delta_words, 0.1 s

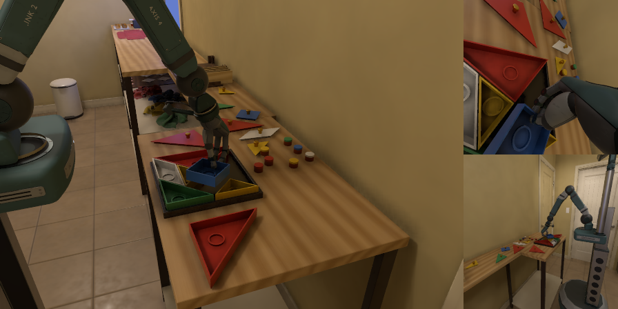R -42 467 804, 2 92 -39, 52 32 79, 0, tips 15 32 125, 23 43 118, 6 45 119. Base. Camera 532, 0 48 88, 100 1 0

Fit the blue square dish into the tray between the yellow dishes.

R right 2 down 2 away 1 tipaway 1 tipright 2t501516495i497496497m499497497 B500500500
